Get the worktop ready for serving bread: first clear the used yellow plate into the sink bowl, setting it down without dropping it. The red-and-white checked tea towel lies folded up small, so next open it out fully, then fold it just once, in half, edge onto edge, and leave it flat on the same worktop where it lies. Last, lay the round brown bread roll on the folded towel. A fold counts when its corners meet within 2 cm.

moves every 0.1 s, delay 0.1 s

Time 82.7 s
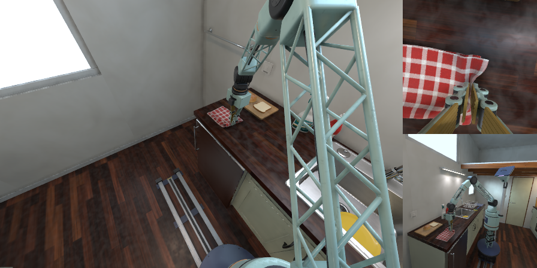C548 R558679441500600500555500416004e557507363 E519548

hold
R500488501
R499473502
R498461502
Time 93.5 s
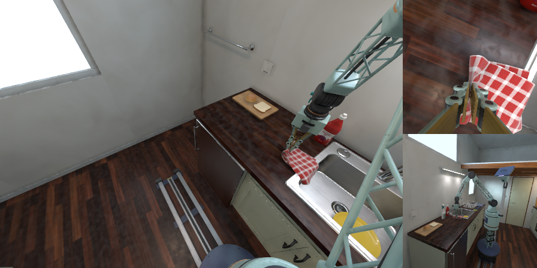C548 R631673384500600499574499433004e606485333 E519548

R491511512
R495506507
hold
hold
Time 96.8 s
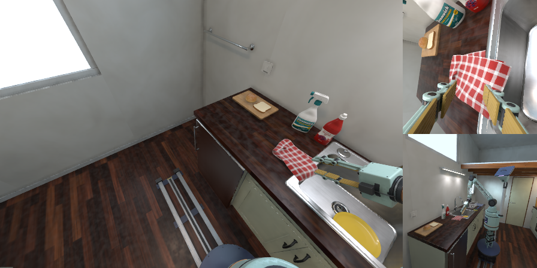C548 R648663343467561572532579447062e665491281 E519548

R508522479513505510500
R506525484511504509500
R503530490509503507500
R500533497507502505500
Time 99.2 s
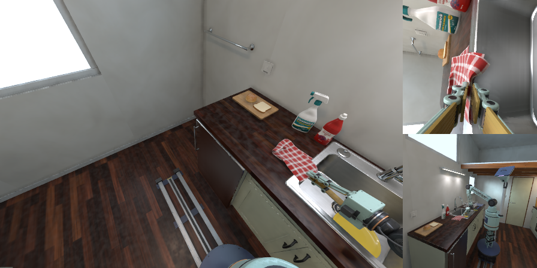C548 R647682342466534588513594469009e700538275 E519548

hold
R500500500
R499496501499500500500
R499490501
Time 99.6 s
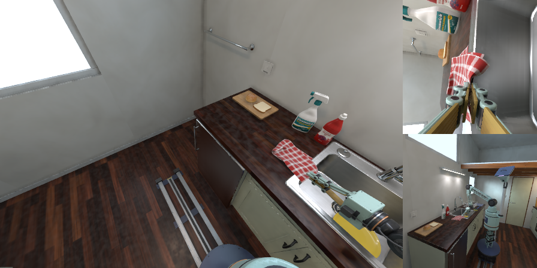C548 R647682342466534588513594469003e700539275 E519548

R499487502499500500490
R499488501500500500500
R499493501
hold
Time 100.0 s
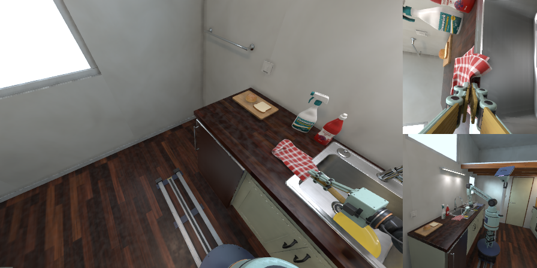C548 R647677342466535587513594468002e697532275 E519548

hold
hold
hold
R498489504495500498500
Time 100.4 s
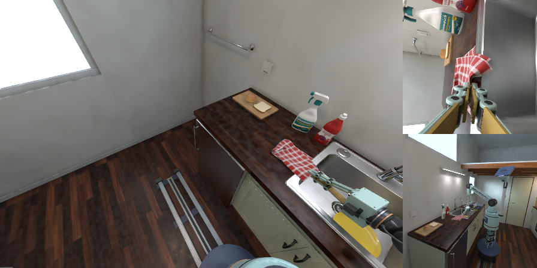C548 R647677342466534588513594468002e697533275 E519548

R496477508491499496500
R493471509488498495500
R495472510487498495500
R495472510488498495500
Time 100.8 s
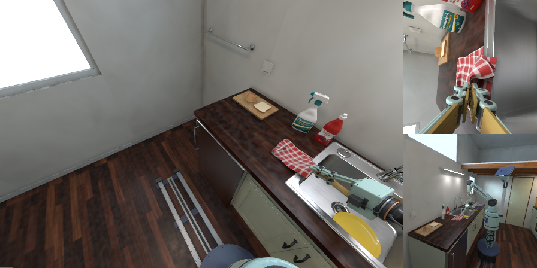C548 R645667346467549581518587455002e680508280 E519548

R493472512488498495500
R491473516489499495500
R489473519488499495500
R487472522488499494500
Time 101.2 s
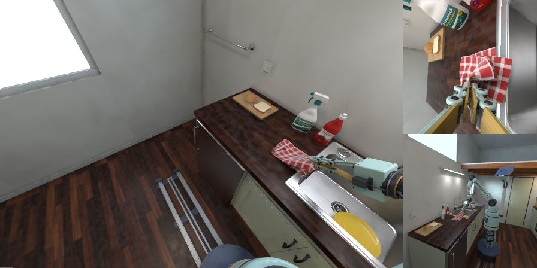C548 R641655352469564570525577441002e655484285 E519548

R484471526487498494500
R483473530487498493500
R481476532487498494500
R481479532488499494500
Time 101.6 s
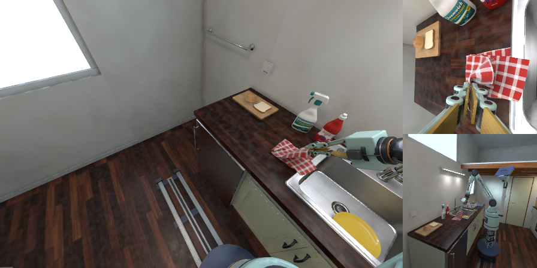C548 R635645362473578557533563430002e632470289 E519548

R481483533490499494500
R480485532491499495500
R482488530491499495500
R483489529492499496500
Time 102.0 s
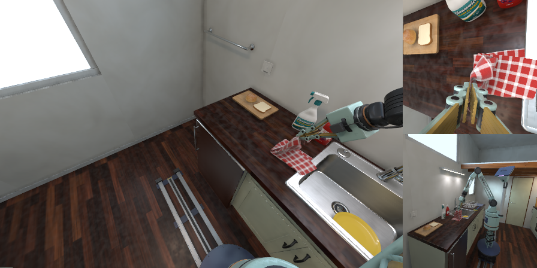C548 R627638376479588543539548421002e610461294 E519548

R484491528493499496500
R483494529493499496500
R482496530492499495500
R481498532491499495500
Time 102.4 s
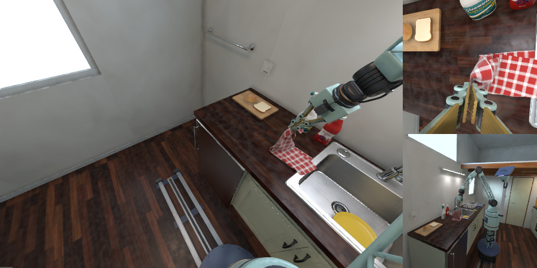C548 R619634390485594529544533416002e596461302 E519548

R479498534491499495500
R478499535491499495500
R477502537490499494500
R476506540489499493500
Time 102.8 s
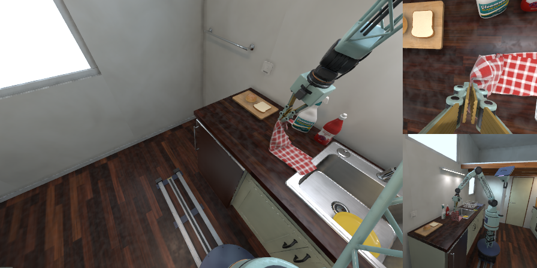C548 R611634403491598516547518414002e590464312 E519548

R475510541489498493500
R475513541489498493500
R476516540489498493500
R476518539489499492500
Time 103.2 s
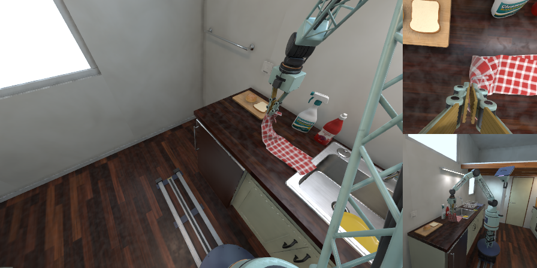C548 R599639423502600495550494414002e579480337 E519548

R477522536489498492500
R479525533489498492500
R481528531489498493500
R482528528490498493500
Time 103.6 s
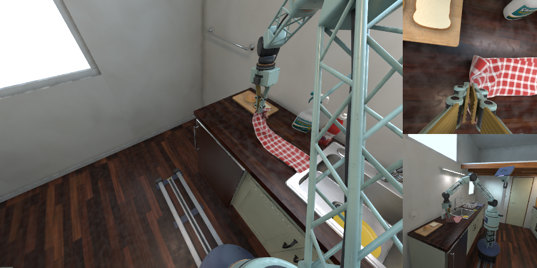C548 R590648437514596477550473418002e569502358 E519548

R484531525491498493500
R485534522491498493500
R486536522492498494500
R484536525494499496500
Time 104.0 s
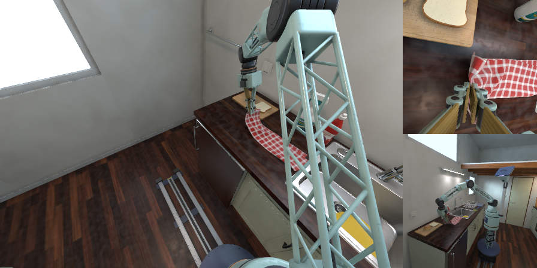C548 R584660447522591465549459423002e562520371 E519548

R482532527497499498500
R481527529499499499500
R481521530
R481516530
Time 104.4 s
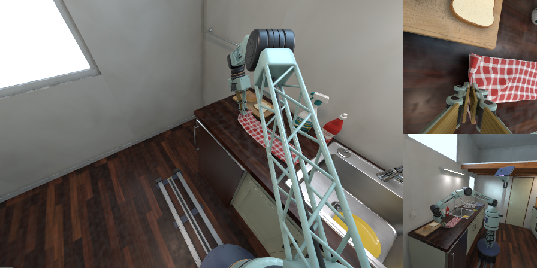C548 R576671459526588460548453426002e556546383 E519548

R481513529
R482512528
R485511524
R489511518
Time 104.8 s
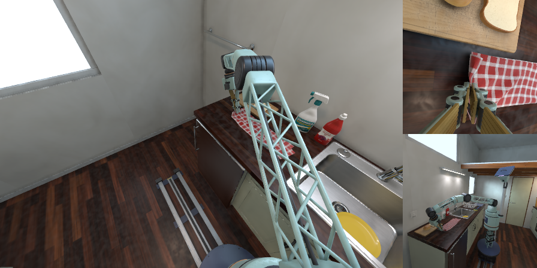C548 R568676471526588461548453426002e551567389 E519548

R493509512
hold
hold
hold
